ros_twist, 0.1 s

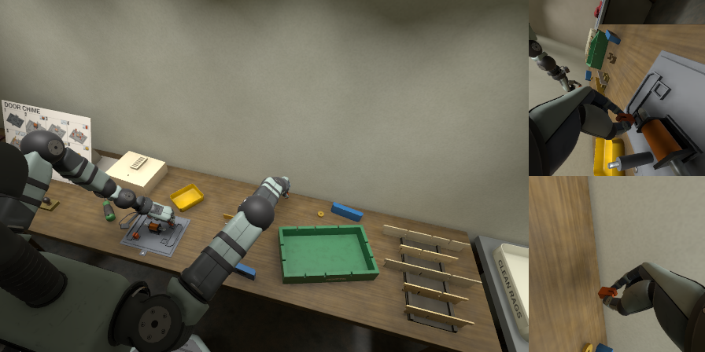R 706 -358 93, 18 -43 -89, 93 37 1, 3, tips 13 28 104, 13 51 105, 5 37 58, -8 34 51. L 469 53 49, 31 -6 -95, -8 99 -8, 5, tips 12 -26 105, 13 -49 106, 6 -38 53, -8 -36 47. Base. Camera -40 -421 972, 67 15 -72, 26 -96 5

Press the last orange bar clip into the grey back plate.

right_twist: {linear: {x: -0.083, y: 0.089, z: 0.074}, angular: {x: 0.00, y: -0.01, z: 0.61}}
right_gripper: {position: 0.000}
right_thumb: {thumb_x: 0.000, thumb_y: 0.000, thumb_z: 0.000}
right_index: {index_x: 0.000, index_y: 0.000, index_z: 0.000}
right_middle: {middle_x: 0.000, middle_y: 0.000, middle_z: 0.000}
right_ring: {ring_x: 0.000, ring_y: 0.000, ring_z: -0.013}
left_twist: {linear: {x: 0.000, y: 0.000, z: 0.000}, angular: {x: 0.00, y: 0.00, z: 0.00}}
left_gripper: {position: 0.000}
left_thumb: {thumb_x: 0.000, thumb_y: 0.000, thumb_z: 0.000}
left_index: {index_x: 0.000, index_y: 0.000, index_z: 0.000}
left_middle: {middle_x: 0.000, middle_y: 0.000, middle_z: 0.000}
left_ring: {ring_x: 0.000, ring_y: 0.000, ring_z: 0.000}
cmd_vel: {linear: {x: 0.000, y: 0.000}, angular: {z: 0.00}}
